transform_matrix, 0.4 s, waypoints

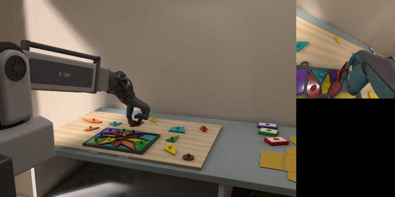R 682 6 59, 1 1 -100, 94 -34 1, 0, tips 18 36 104, 19 58 104, 7 33 76, -8 29 69, -17 31 61. Base. Camera -396 -684 489, 83 49 -24, 51 -86 0
matrix: 0.335 0.942 0.010 0.682 0.942 -0.336 0.008 0.006 0.011 0.007 -1.000 0.059; gripper: 0.000; thumb: 0.018 0.036 0.104; index: 0.019 0.058 0.104; middle: 0.007 0.033 0.076; ring: -0.008 0.029 0.069; little: -0.017 0.031 0.061
base: 0.000 0.000 0.000

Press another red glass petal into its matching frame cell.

matrix: 0.567 0.824 0.002 0.653 0.824 -0.567 0.002 0.002 0.003 0.001 -1.000 0.053; gripper: 0.001; thumb: 0.018 0.037 0.102; index: 0.019 0.055 0.102; middle: 0.007 0.033 0.077; ring: -0.008 0.029 0.068
